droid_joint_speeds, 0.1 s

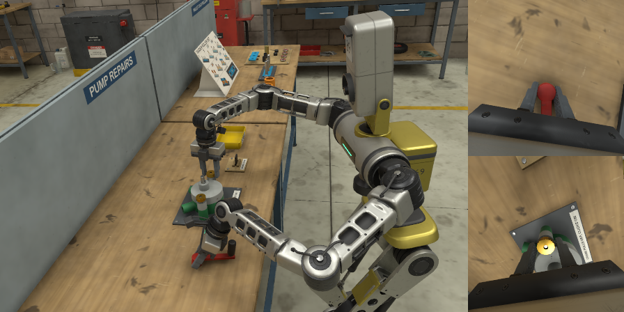R joints 99 35 -93 77 -83 93 161, 529 -197 946, 1 0 -100, -88 48 0, 39. L joints 70 31 -70 88 -131 76 44, 598 135 866, 52 -6 -85, -15 -99 -3, 31. Torso joints 342. Base. Camera 517 1006 1725, -5 -86 -51, -99 11 -8

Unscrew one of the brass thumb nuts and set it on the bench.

[0.00, 0.00, 0.00, 0.00, 0.00, 0.00, 0.00, 0.65, 0.00, 0.00, 0.00, 0.00, 0.00, 0.00, 0.00, 0.81, 0.000, 0.000, 0.000, 0.00]
